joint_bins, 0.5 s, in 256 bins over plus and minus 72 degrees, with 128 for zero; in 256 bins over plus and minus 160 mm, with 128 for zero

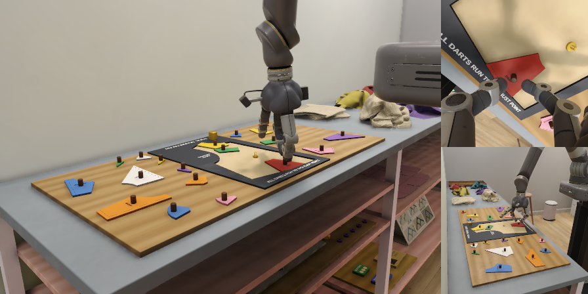R joints -26 41 -24 125 24 24 2, 477 -1 56, -1 -10 -100, 86 -51 4, 21, tips 0 -23 176, 30 123 158, 0 21 178, -30 123 158. Torso joints 809. Base. Camera -153 670 315, 77 -58 -26, -60 -80 -3

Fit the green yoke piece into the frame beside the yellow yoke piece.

122 131 118 107 121 153 141 37 128 128 128 128 128 128 128 128 128 128 128 128 128 128 128 128
